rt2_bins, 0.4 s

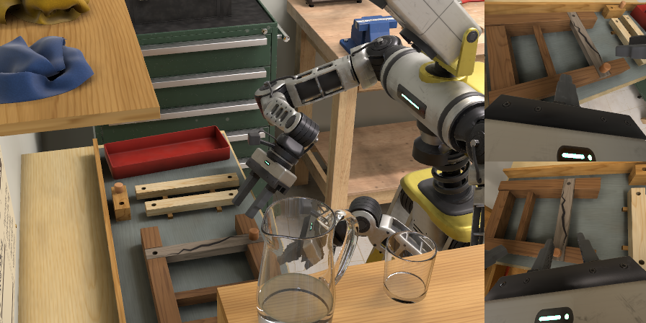R 490 -12 987, 68 15 -72, 22 -98 0, 46. L 472 144 963, 66 -43 -62, -55 -84 0, 0. Base. Camera 921 1231 1910, -28 -81 -52, -95 32 0

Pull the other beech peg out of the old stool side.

0 113 145 121 128 129 130 149 128 128 128 128 128 128 255 128 128 128
